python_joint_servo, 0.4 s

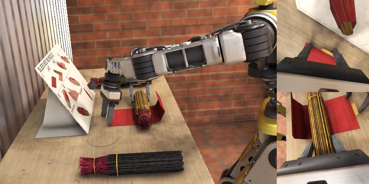R joints 61 11 -54 42 -92 91 -97, 520 -51 31, -30 55 -78, 88 48 0, 57. L joints 76 13 -93 55 -111 78 92, 584 131 15, 15 17 -97, 72 -69 -1, 70. Torso joints 406. Base. Camera -47 1108 544, 42 -84 -35, -90 -43 -5
right.servo_j([1.063, 0.191, -0.949, 0.727, -1.598, 1.582, -1.695])
right.gripper.move(0.057)
left.servo_j([1.322, 0.232, -1.629, 0.956, -1.942, 1.353, 1.604])
left.gripper.move(0.070)
torso.move(0.406)
base.move(0.000, 0.000, 0.000)

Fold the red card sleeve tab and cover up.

right.servo_j([1.059, 0.187, -0.952, 0.719, -1.602, 1.577, -1.702])
right.gripper.move(0.030)
left.servo_j([1.311, 0.328, -1.621, 1.112, -1.966, 1.265, 1.584])
